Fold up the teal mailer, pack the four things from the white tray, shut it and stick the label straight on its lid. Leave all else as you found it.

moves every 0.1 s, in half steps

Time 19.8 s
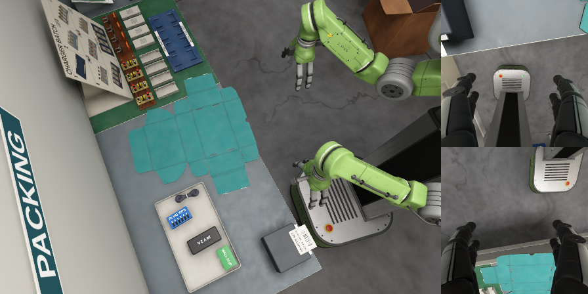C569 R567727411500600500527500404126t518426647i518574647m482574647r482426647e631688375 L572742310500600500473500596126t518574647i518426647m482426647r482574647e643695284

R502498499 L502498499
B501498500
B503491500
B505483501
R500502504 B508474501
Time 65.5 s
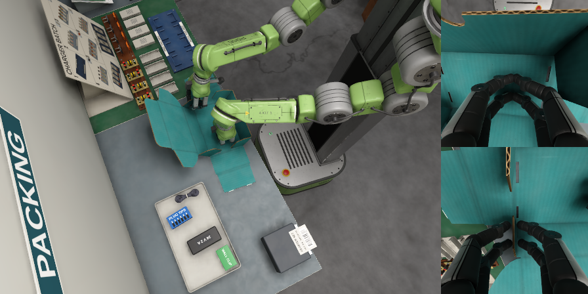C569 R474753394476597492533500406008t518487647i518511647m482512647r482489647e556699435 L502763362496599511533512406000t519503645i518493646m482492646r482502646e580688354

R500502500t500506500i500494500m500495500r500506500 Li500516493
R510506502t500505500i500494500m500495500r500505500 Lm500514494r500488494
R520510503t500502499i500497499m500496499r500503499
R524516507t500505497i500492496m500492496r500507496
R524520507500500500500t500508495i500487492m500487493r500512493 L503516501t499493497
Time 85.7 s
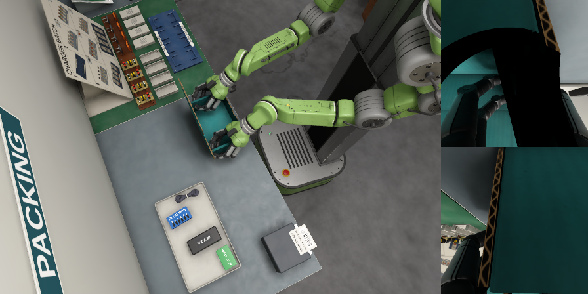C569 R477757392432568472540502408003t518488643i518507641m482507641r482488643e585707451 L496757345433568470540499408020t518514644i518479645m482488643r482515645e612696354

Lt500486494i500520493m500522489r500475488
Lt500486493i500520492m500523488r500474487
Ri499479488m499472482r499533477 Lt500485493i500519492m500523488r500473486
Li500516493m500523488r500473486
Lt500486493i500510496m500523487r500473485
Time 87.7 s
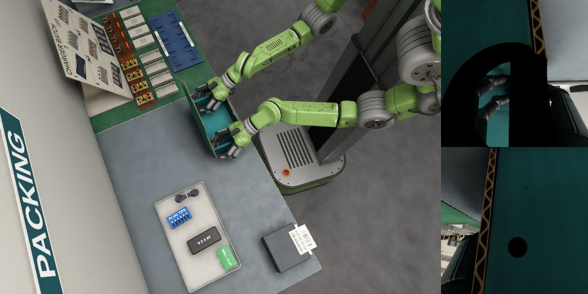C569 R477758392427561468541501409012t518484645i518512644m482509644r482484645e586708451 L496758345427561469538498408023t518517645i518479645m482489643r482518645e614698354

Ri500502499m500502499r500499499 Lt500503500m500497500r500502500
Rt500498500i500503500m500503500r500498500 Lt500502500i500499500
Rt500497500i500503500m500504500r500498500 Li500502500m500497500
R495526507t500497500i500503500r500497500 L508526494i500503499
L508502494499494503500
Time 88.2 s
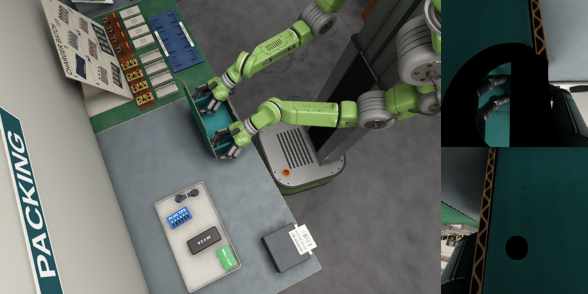C569 R477758391428561467542501409020t518480645i518516644m482513643r482481645e586708451 L496758346428562469538498408025t518520645i518479644m482485643r482519646e614698354

R495522507496504509500i500504501m500505501 L509474491503494496500t500502501i500500501m500495502r500502500
R495498507498504505500t500498501i500505502m500508502r500498501 L503446489504496486500t500503502i500498502m500493503r500503501
R495470507502506499500t500497501i500506502m500508502r500497501 L502438495513498473500t500503501i500497502m500493502r500504501
R495444507507506487500i500505502m500506502r500497501e487492493 L506442499520498457500m500495501
R503436505512502471500m500504501r500498501e468490478 L514448501525498446500t500501500m500497501
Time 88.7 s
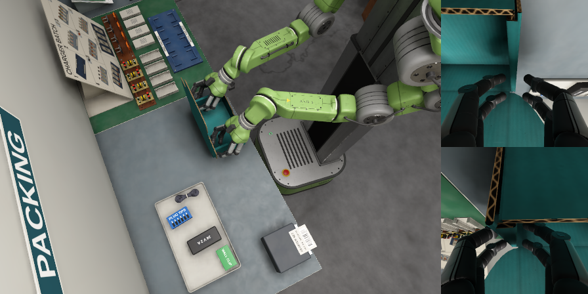C569 R476751393433569472540501408029t518477646i518522646m482522646r482477646e585707451 L499745344448582476541499409030t518523646i518477646m482478646r482523646e610690354

R508442507518500457500i500502501e476496485 L521460500530500441500e416464500
R511448508523500445500e466498479 L525474496531500438500e406478494
R511460512527500436500e448494471 L531488490530502437500t500501500e402476487
R508472519529500435500 L530496488528502442500i500499500
R506486524529500439500 L520498491517500464500
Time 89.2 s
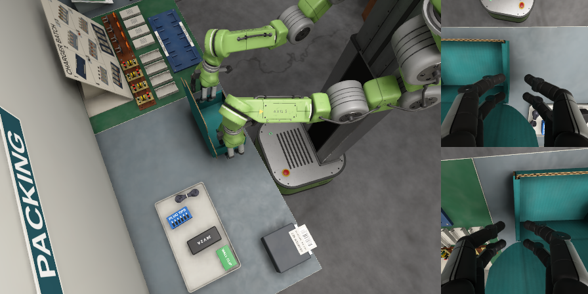C569 R480741397476597490539500408031t518477646i518523647m482523646r482476646e564702439 L507742343497600499540500409031t518524646i518477646m482476647r482523646e587682352

R510492527523498449500 L510496497506500486500
R512496523515498465500
R510496515509500479500
R506498508505500488500
hold
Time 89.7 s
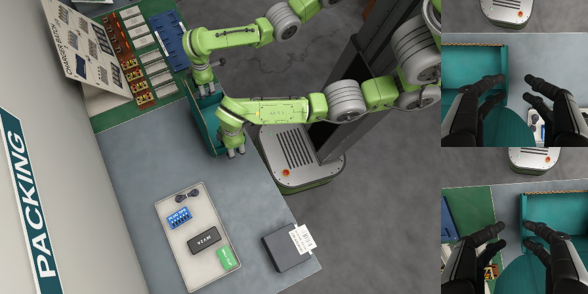C569 R483741401500600500540500408031t518477646i518523647m482523646r482476646e551694434 L508741343500600499540500408032t518524646i518476646m482476647r482523646e585680352

Re503472501
hold
hold
hold
hold
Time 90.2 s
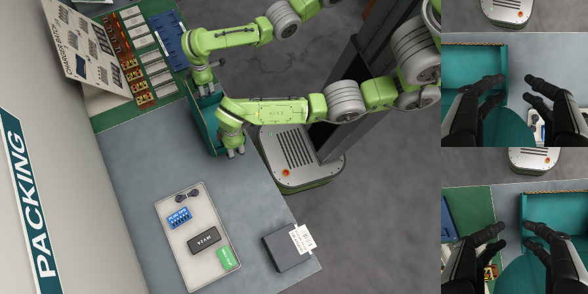C569 R483741401500600500540500408031t518477646i518523647m482523646r482476646e551692434 L508742343500600500540500408032t518524646i518476646m482476647r482523646e585680352

L503500501
hold
L504500500
hold
hold
hold
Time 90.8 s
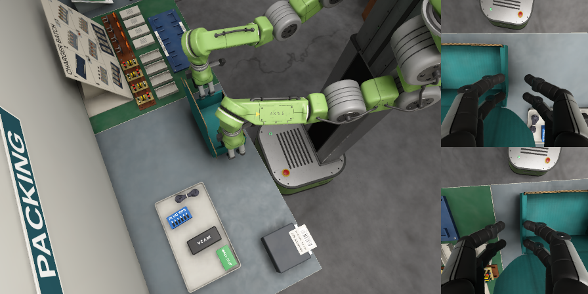C569 R483741401500600500540500408031t518477646i518523647m482523646r482476646e551692434 L508742343500600500540500408032t518524646i518476646m482476647r482523646e585680352

R501510502 L503510501
R501520502501498502500 L504520503
R500520500 L504522503
R500516500 L503516501
R502516499 L504518500
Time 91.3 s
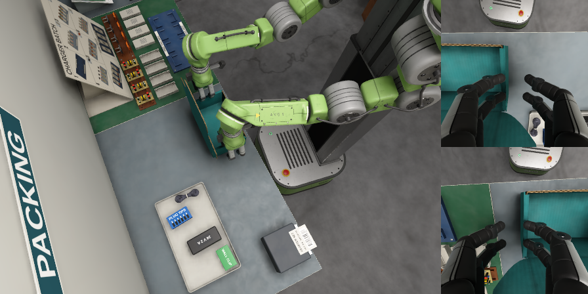C569 R482745401499600500541500409030t518477646i518523646m482523646r482476646e551693434 L508745344499600500540500408031t518524646i518477646m482477646r482523646e585681352

R503520501t500499501i500501501m500501501 L504524498501498497500i500499501m500499501
R501526502i500502501 L504528498m500498501
R502532504i500503502 L504534498i500498502
R502538504m500503502 L504540498m500497502
R500544504i500504503m500504502 L504546495i500496503m500496503
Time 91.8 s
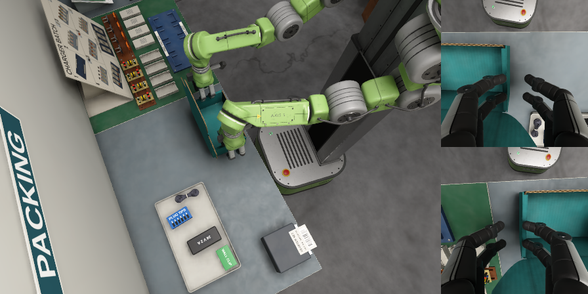C569 R483745401498600498541499409029t518476647i518521644m482521645r482476646e551693434 L508745344498600502541503409029t518524646i518479644m482479644r482523646e584682351

Ri500505504m500505503 Li500495504m500495503
Ri500506505m500506504 Li500495505m500494504
Ri500507505m500507504 Li500494505m500493504
Ri500508506 Li500493506m500492505
Rm500508504
Ri500509506 Li500492506m500491505
Ri500509506m500509504 Li500491506m500490505
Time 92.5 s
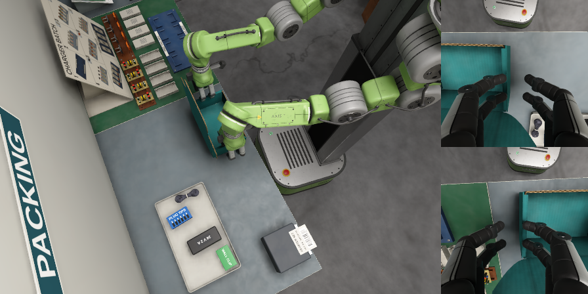C569 R482745401499600497541498409030t518476647i518522645m482522645r482476646e550693434 L508745344497600503541504409029t518524646i518479645m482479645r482523646e584682351

Ri500510506 Lm500489505
R502540504i500510506m500510504 L504542495i500490506
R504514507504500500500i500511506m500510504 L508516494i500489506m500488505
R508484514504498503500i500511506m500510504 L516488492t500503500i500486505m500485504r500503500
R516468534503494510500m500504501 L532472488t500508500i500481502m500480501r500509500e534502504
R525460555498490517500i500502500m500495498 L547462486t500513500i500480499m500480498r500514500e540510503
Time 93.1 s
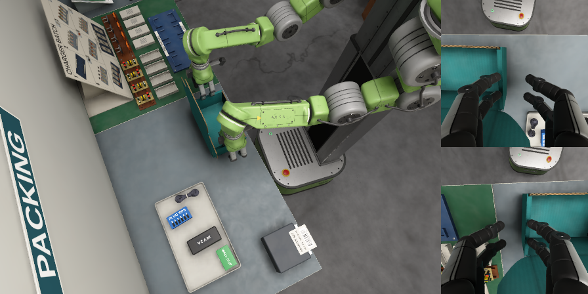C569 R483742404498600498543499410040t518476647i518532651m482531650r482476646e555694436 L510743341500600501541501409046t518527646i518466651m482465650r482526647e588682351

R531472579495490516500i500494496m500493497e535510522 L543470491i500494497m500494497r500511500e528508501
R528488594496490514500t500504500i500489496m500491498r500503500e563504541 Li500502497m500503498e507504501
R511504601497494511500t500504499i500487496m500493498r500503499 Li500506497
R495512600500496504500t500505498i500487496m500492497r500506498 Lm500504499
R487516598t500501499i500498499m500499499r500501500
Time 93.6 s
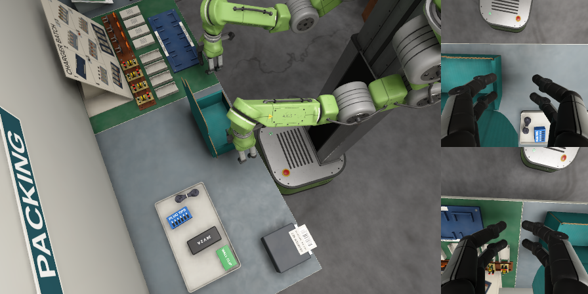C569 R487739428487599494549501413022t518480646i518518646m482520646r482480646e568697446 L516739340500600500541500409059t518537646i518462647m482461647r482537647e591683351

R488512597503498501500t500504499i500497499m500496499r500504499
R494510599t500499501i500504501m500501501r500499501
R497508601503498501500t500501500i500498500m500498500r500502500
R496508602t500498501i500503501m500502501r500499501
R493510601r500499501
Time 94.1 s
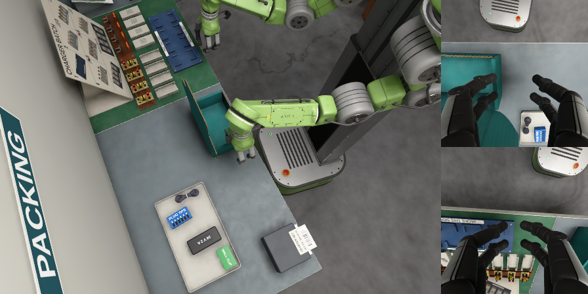C569 R485742455487599494551502414020t518481646i518517646m482518646r482481646e567698450 L515739340500600500541500409059t518537646i518462646m482462646r482537647e591683351

R492512600503498501500m500502501
R491510598
R493510590
R494506578503500501500
R497504554
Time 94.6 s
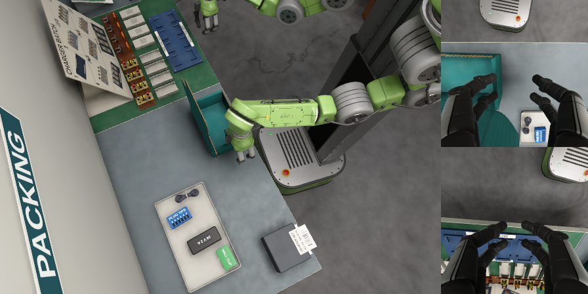C569 R482745480487599495552502415024t518480646i518520646m482520646r482480647e562698457 L515739340501600500541500409059t518537646i518462646m482462646r482537647e591683351

R500502530503500501500
R502500512 L504500498
hold
hold
hold
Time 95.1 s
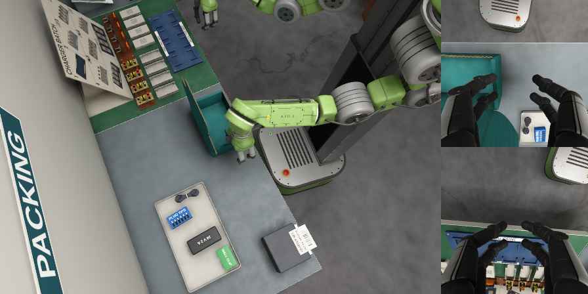C569 R482745485487599496552503415024t518480647i518520646m482520646r482480647e560698458 L515739340501600500541500409059t518537646i518462646m482462646r482537647e591683351

R502500499
hold
B503502501
B510510506
B521520512
